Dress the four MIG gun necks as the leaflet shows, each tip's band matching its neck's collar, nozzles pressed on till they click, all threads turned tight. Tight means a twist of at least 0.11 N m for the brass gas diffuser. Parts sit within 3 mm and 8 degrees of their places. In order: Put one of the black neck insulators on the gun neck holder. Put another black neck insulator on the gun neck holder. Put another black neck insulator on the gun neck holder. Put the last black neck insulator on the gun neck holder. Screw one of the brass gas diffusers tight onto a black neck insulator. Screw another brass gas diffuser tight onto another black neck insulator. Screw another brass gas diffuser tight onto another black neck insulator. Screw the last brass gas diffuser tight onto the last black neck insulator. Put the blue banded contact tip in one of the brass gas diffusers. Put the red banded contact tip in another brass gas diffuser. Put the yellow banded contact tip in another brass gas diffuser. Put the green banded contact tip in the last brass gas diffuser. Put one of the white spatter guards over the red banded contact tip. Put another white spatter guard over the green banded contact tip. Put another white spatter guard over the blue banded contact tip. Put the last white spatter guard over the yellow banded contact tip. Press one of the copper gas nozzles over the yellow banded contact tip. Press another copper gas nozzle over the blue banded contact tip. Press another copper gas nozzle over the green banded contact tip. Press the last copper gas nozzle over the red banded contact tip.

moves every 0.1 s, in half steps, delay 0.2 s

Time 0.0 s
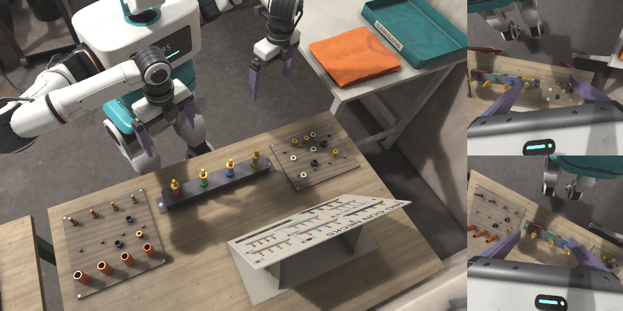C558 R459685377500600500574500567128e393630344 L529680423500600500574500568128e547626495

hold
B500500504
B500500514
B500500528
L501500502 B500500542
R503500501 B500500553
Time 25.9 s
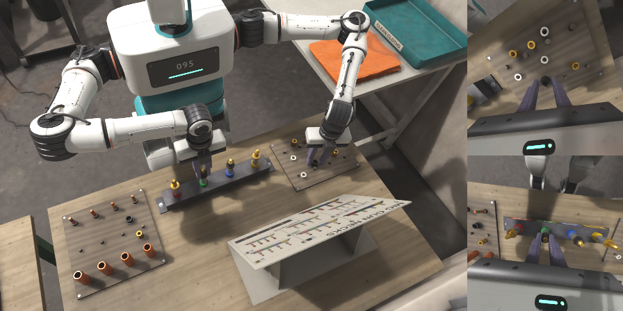C558 R480719369500600500593500537019e409642348 L573741393499600500600501505035e592659465

hold
hold
R500504500500500500513 L500500500500500500465
hold
hold
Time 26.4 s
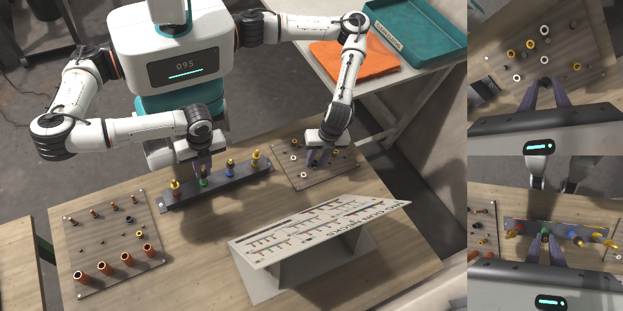C558 R480719369500600500593500537019e409642348 L573742393500600500600500505035e592660464

hold
hold
hold
hold
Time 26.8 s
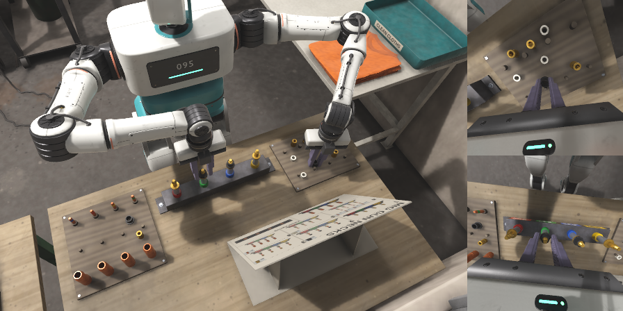C558 R480720369500600500593500537032e409642348 L573742393500600500600500505019e592660464

hold
R500482500 L500486500
R498464501 L500470500
R494444496e489470509 L496452500
R484434490500500500503e476466511 L487440500e497478499
R456446476e448480506 L461434496
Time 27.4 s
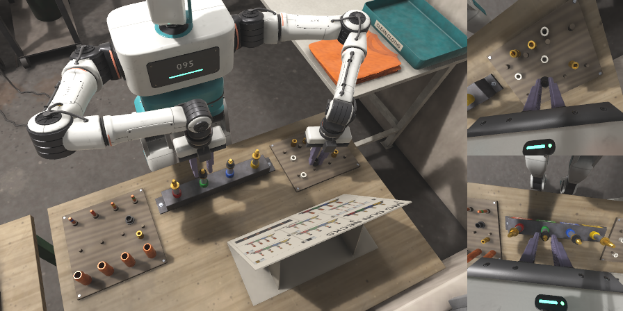C558 R480714369500600500593500537032e408641348 L573738393500600500600500505019e592659465

R428470463e419498502 L435436493
R412498452e406514501 L418442489
R409518451e403524505 L414448489
R409528451e408530511 L414452489
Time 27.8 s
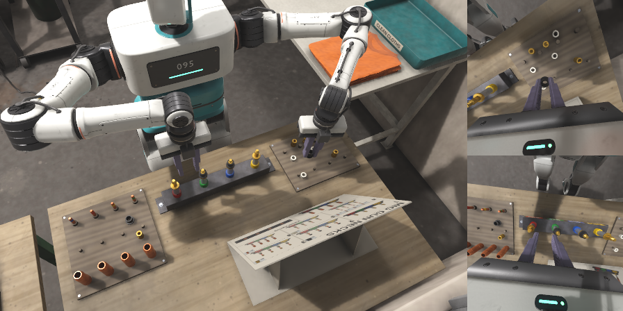C558 R469705363501600500593499537035e397636350 L563724392500600500600500505019e591654463

R410528453e409532518 L414454489
R409528451e412532525 L414452489
R409528451 L414452489
R411532455 L418456489
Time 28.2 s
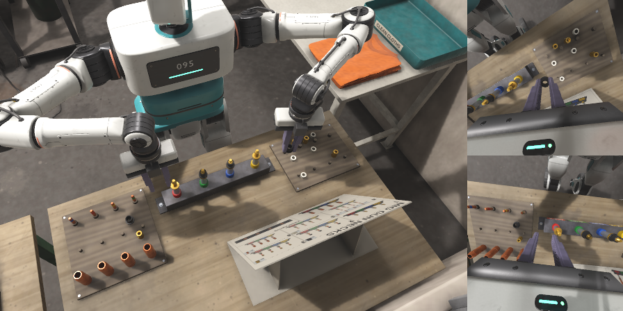C558 R449710352501600500593499537035e376643353 L544713390500600500600500505019e589647452

R416540457 L425462490
R432554463 L439472491
R452564472 L453486493
R473560484 L472502497
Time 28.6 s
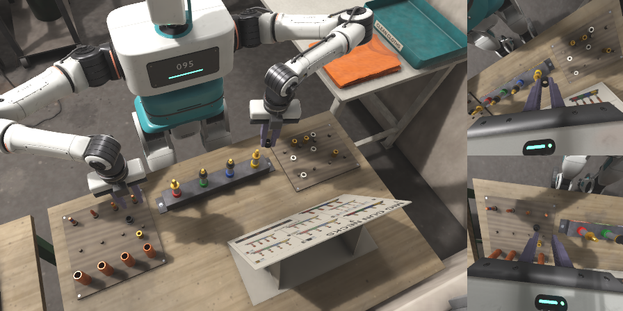C558 R430719343501600500593499537035e358651360 L527704388500600500600500505019e583639440

R489550494 L490510498
R497536499e502502499 L500510500
R502522499e504496498 L501506502
R502510499e503502497 L500504500e498494501
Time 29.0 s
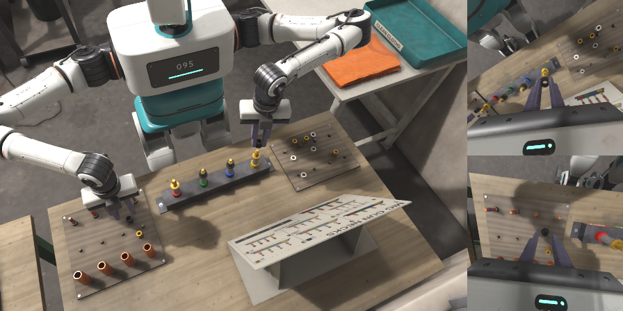C558 R425731340500600500593500537035e353657363 L522704387500600500600500505019e580637435

hold
hold
R500502500
hold
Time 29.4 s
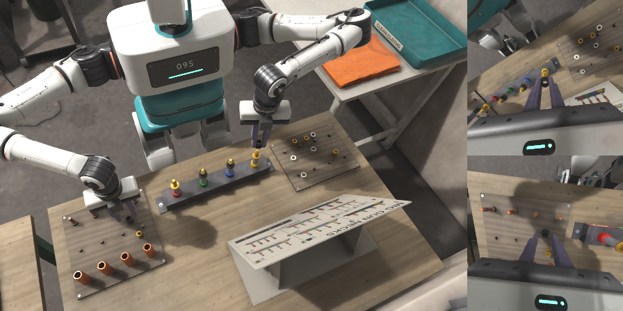C558 R425733340500600500593500537035e354657362 L522705387500600500600500505019e580637435

hold
hold
L500510500
L500520500
L500526500
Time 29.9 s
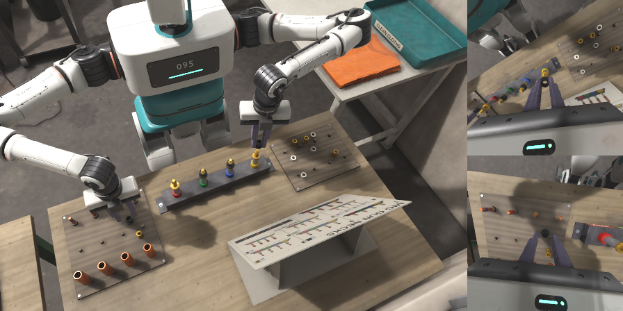C558 R425733340500600500593500537035e354657363 L522705387500600500600500505019e580637435

L502526499
L500524500
L500522500
L500522500
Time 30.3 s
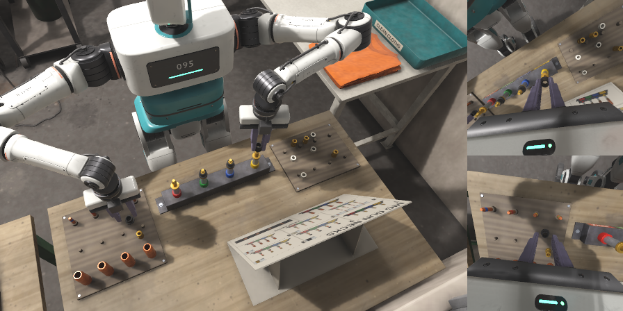C558 R425733340500600500593500537035e354657363 L522710387500600500600500505019e580639435

L500526500
L500526500
L501526502
L503520501
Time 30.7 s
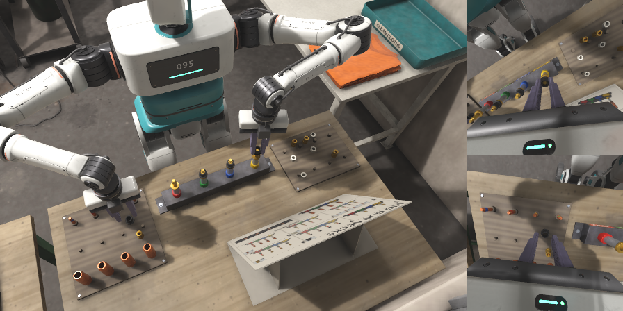C558 R425733340500600500593500537035e354657363 L522715387500600500600501505019e581641434

L503514501
hold
hold
R500512500
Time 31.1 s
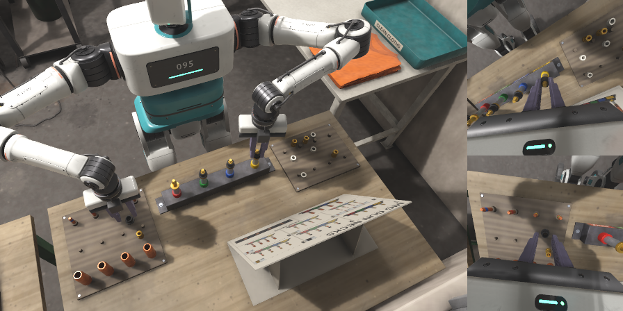C558 R425733340500600500593500537035e354657363 L522719387499600500600501505019e581644433

R500526500
R500534500
R502534499
R502526499
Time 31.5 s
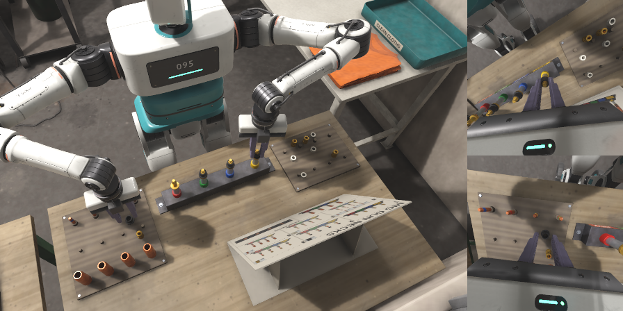C558 R425736340500600500593500537035e354658362 L522719387499600500600501505019e581644433

R500516500
hold
hold
hold
